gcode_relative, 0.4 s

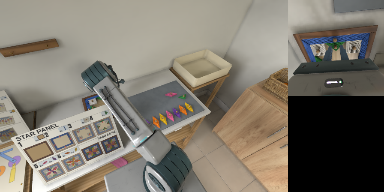R 671 49 46, 0 0 -100, -100 -2 0, 24. Base. Camera -6 117 798, 60 -28 -75, -43 -90 0

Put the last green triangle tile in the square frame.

G91 G1 X-30.2 Y-78.1 Z16.4 A0.0 B-0.2 C-13.5 S24.5
